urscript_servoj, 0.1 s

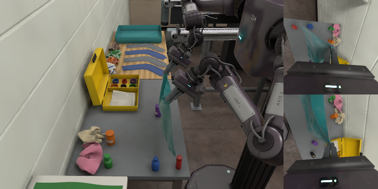R joints 76 47 -87 135 -84 -48 84, 425 -118 341, 59 8 -80, 81 -2 59, 2. L joints 27 46 -68 139 61 -94 103, 429 130 362, 63 -1 -78, 78 -1 63, 3. Torso joints 929. Base. Camera 506 848 905, 3 -81 -59, -100 -3 -2
servoj([1.3208, 0.8181, -1.5103, 2.3644, -1.4578, -0.8386, 1.4623]) # right
rq_move(251) # right
servoj([0.4726, 0.7949, -1.1952, 2.4283, 1.0697, -1.6394, 1.8031]) # left
rq_move(249) # left
set_torso([0.929])
set_base([0.000, 0.000, 0.0000])

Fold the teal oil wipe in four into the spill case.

servoj([1.5617, 0.7098, -1.7646, 2.3615, -1.4616, -0.7984, 1.6478]) # right
rq_move(254) # right
servoj([0.4484, 0.7988, -1.2182, 2.4164, 1.0770, -1.6065, 1.8166]) # left
set_torso([0.936])
set_base([0.000, 0.000, -0.0002])
